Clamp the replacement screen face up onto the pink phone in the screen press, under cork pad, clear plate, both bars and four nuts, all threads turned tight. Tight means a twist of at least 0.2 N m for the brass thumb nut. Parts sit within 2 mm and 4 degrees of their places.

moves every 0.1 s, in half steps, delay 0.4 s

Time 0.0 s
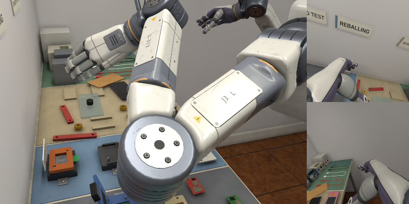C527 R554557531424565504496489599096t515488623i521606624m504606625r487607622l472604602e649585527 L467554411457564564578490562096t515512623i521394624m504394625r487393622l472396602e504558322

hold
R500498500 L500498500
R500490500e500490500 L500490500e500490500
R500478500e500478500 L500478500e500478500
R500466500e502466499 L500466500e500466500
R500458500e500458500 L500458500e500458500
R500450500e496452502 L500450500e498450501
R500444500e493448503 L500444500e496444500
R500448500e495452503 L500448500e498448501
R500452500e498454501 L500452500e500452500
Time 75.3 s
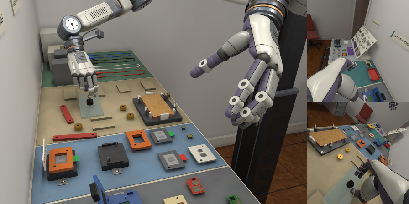C527 R449603470499600505553505415038t515520624i524573625m507573626r490540566l479539560e488532541 L527543345430570486467487594096t515512623i521394624m504394625r487393622l472396602e631519357

R500526500499498503500
R500514500
R500506500
hold
R500500500
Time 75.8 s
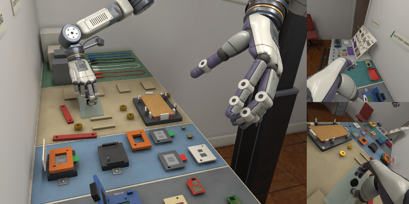C527 R449611470499600505553505415038t515520624i524573625m507573626r490540566l479539560e489534538 L527543345430570486467487594096t515512623i521394624m504394625r487393622l472396602e631519357

hold
Rt500505500i500495500m500494499
hold
Rt500505500i500495500m500494500
Rt500504500i500495500m500495500
Rt500504500i500495500m500495500
Rt500504500i500495500m500495500
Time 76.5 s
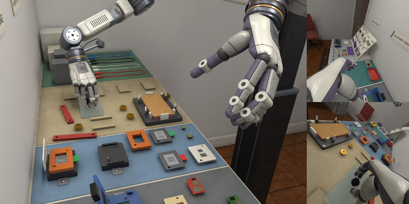C527 R449612470498600504554505416033t515522624i524570625m507570625r490540566l479539560e490535537 L527543345430570486467487594096t515512623i521394624m504394625r487393622l472396602e631519357

Rt500504500i500495500m500495500
Rt500499500i500495500m499500500
Rt500504499i500499499m500499499l500500499
Rt501509498i499498499m500497499r500500498l500500498
Rt501512497i499497498m500496498r500500497l501500497
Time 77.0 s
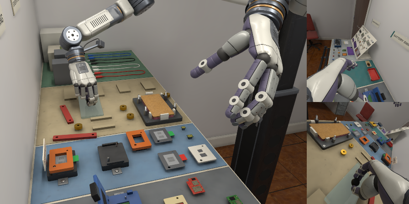C527 R449612470498600504554505416020t515528624i524563626m507562625r490540566l479539560e490535537 L527543345430570486467487594096t515512623i521394624m504394625r487393622l472396602e631519357

Rt501508498i499497499
Ri500495499m500495498r500500497l501501497
Rt500508498r500500497
Rl500500498
Rr500500497l500500498
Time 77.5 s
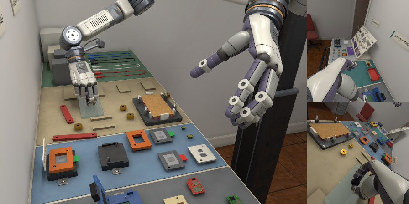C527 R449612470498600504553505416018t515530624i524562625m506562625r491540563l479539557e490535537 L527543345430570486467487594096t515512623i521394624m504394625r487393622l472396602e631519357

Rt501509498l500500498
Rr499500497l500501498
R500494500t501510498r499501498l500501498
R500486500
R500472500r500501499l500501499
R500462500t501510497i498495498m499495498r500501499l500501499
